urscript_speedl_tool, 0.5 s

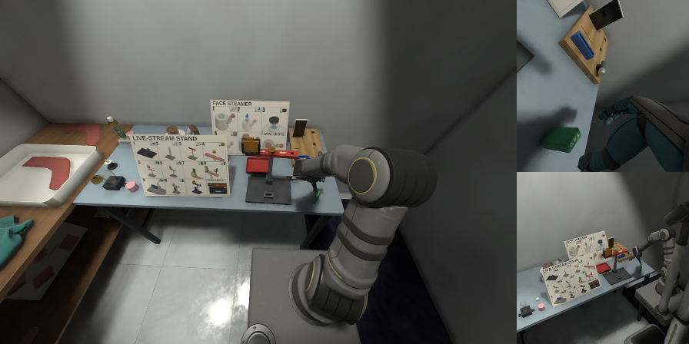R 263 620 417, 36 91 -22, 53 0 85, 58, tips 13 4 105, 20 74 106, 6 74 105. Base. Head 2 52. Camera 1543, 0 78 62, 100 0 0

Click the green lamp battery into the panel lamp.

speedl(in_tool([-0.001, -0.001, 0.018, 0.00, -0.02, 0.01]), a=5)
rq_move(71)
set_thumb([0.000, 0.000, 0.000])
set_index([0.000, 0.000, 0.000])
set_middle([0.000, 0.000, 0.000])
set_base([0.000, 0.000, 0.000])
set_head([0.00, 0.00])
